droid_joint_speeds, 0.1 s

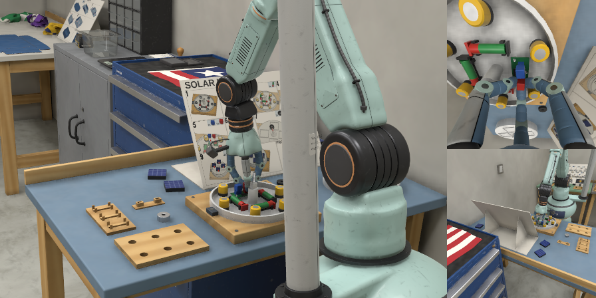R joints 8 22 118 -14 35 41, 385 -100 58, -7 -15 -99, 80 -60 4, 7, tips 0 -14 145, 9 7 146, -8 4 145. Torso joints 256. Base. Camera -664 842 655, 73 -60 -34, -62 -78 4

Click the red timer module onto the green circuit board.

[0.00, 0.04, -0.01, -0.01, -0.03, 0.01, 1.00, 0.000, 0.000, 0.000, 0.000, 0.000, 0.000, 0.000, 0.000, 0.000, 0.000, 0.000, 0.000, 0.00]
